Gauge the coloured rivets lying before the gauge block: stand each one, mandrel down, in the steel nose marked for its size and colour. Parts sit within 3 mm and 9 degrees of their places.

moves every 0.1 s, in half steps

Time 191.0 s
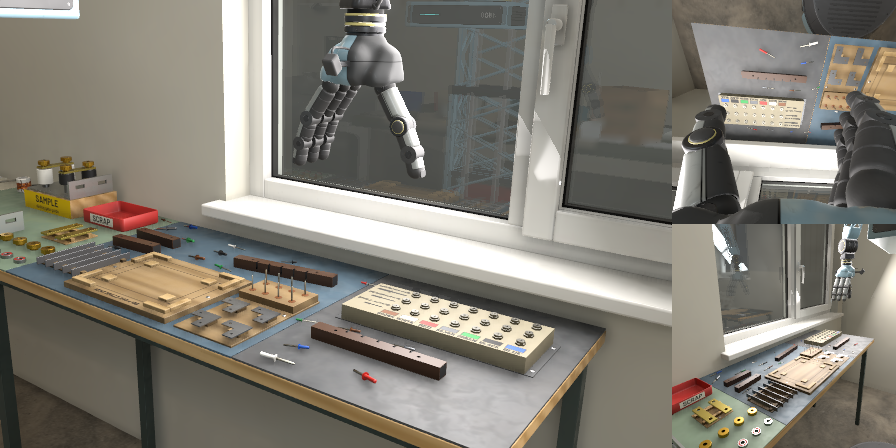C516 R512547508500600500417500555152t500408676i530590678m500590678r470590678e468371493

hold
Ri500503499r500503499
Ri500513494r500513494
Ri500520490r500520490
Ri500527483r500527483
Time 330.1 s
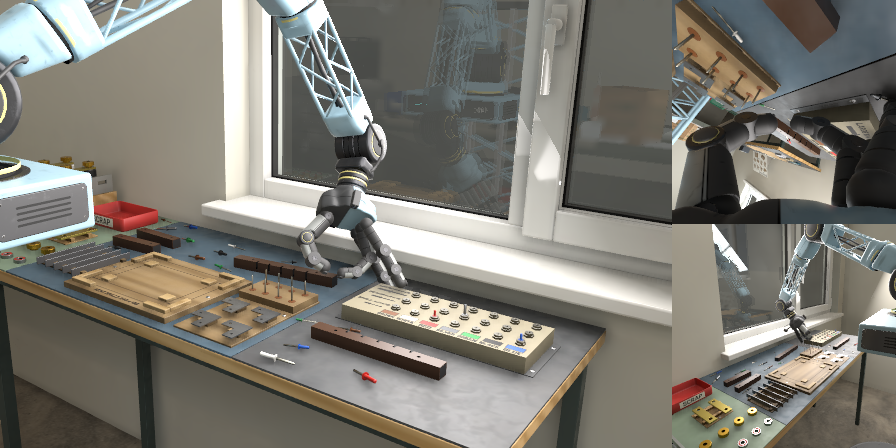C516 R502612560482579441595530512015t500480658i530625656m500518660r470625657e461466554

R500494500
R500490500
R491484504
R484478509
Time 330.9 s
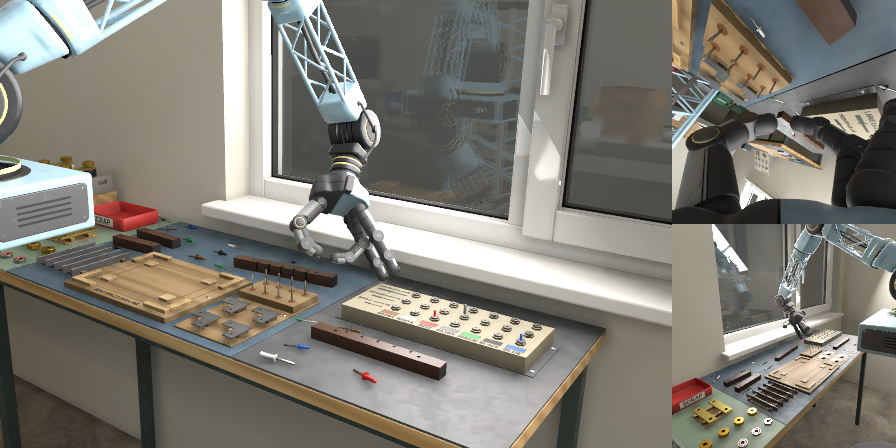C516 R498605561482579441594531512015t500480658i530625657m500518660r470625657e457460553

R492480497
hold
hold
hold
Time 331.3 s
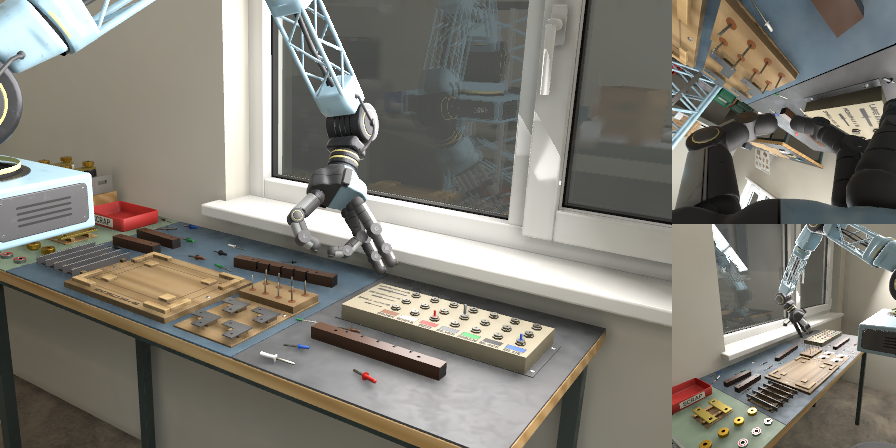C516 R497602560481579441594531512015t500480658i530625657m500518660r470625657e456458552

hold
R481516503
R465530502
R474538497
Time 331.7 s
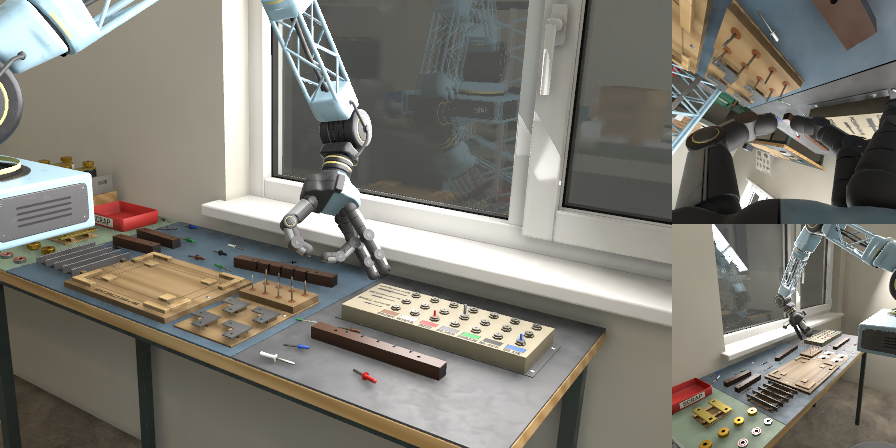C516 R493606560481579441594531512015t500480658i530625657m500518660r470625657e455459554

R499532492
R516526491
R514520492
R507514495
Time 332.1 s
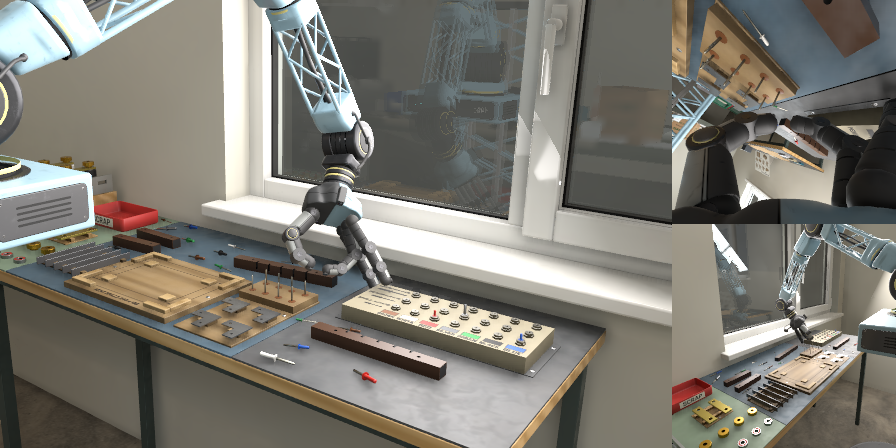C516 R495611559481579441594531512015t500480658i530625657m500518660r470625657e457462555

R505510497
R514504500
R528502501
R536502502
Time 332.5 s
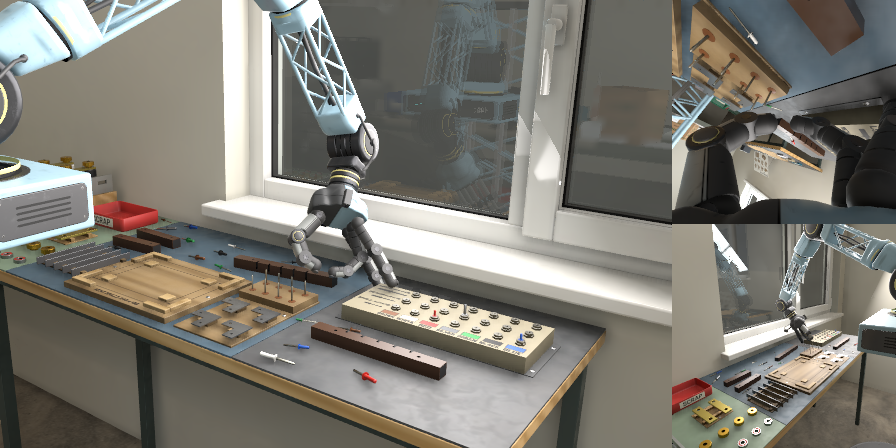C516 R498612559482579441594531512015t500480658i530625657m500518660r470625657e459464555

R534502502e518516491
R530500501
R532500502
R532500502
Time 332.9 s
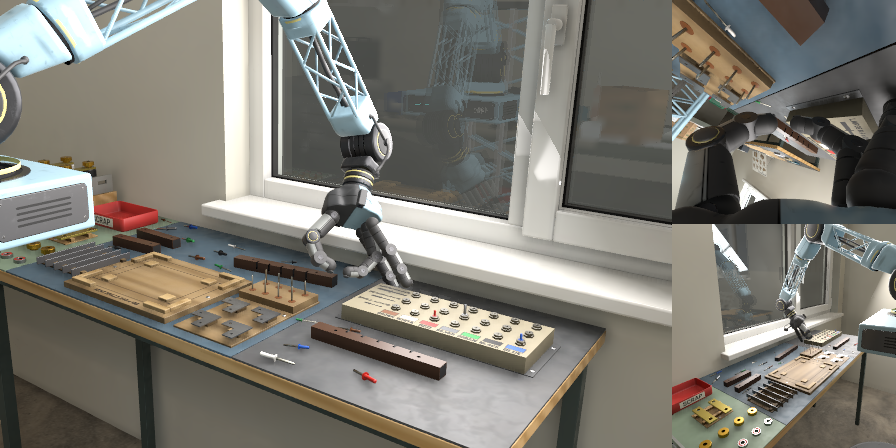C516 R506612560482579441594531512015t500480658i530625657m500518660r470625657e462467554

R530500501
R520498500
R506494501
R493486505
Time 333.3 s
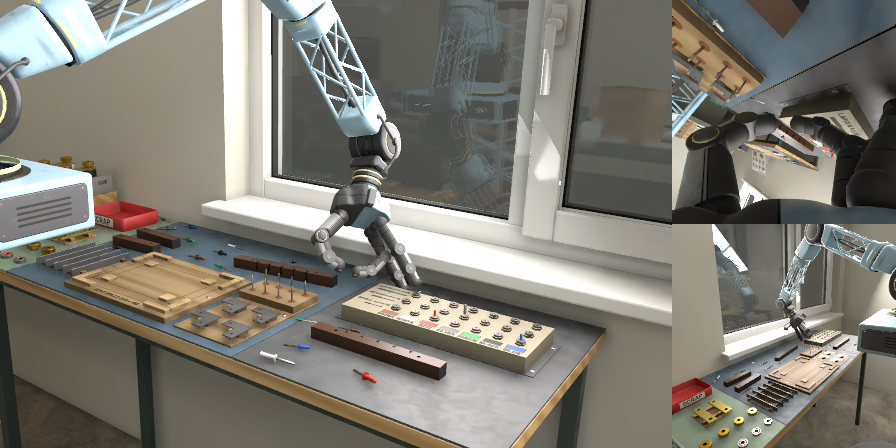C516 R509611560481579441594531512015t500480658i530625657m500518660r470625657e463469553

R486478508
R482472511
R479468513
R477466512
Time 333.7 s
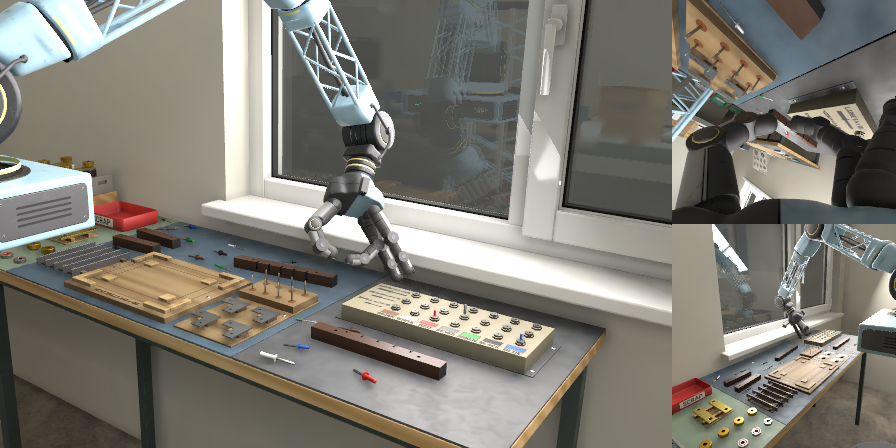C516 R505606562481579441594531512015t500480658i530625657m500518660r470625657e460465553

R479466513
R486478508
hold
hold
